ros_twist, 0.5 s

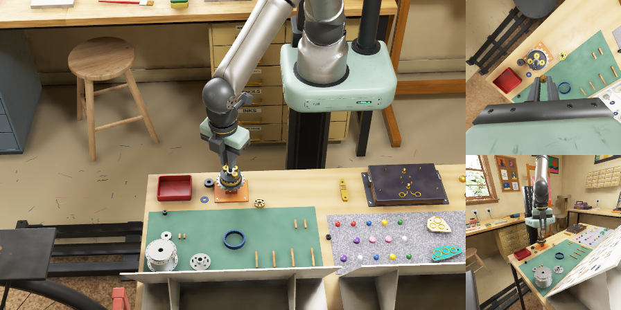R 455 -278 152, -7 5 -100, 57 82 0, 12. Base. Camera 1534 -255 1266, -70 -1 -71, 2 100 -3

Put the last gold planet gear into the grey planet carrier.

twist: {linear: {x: -0.037, y: -0.020, z: -0.001}, angular: {x: 0.00, y: 0.01, z: -0.37}}
gripper: {position: 0.008}
cmd_vel: {linear: {x: 0.000, y: 0.000}, angular: {z: 0.000}}
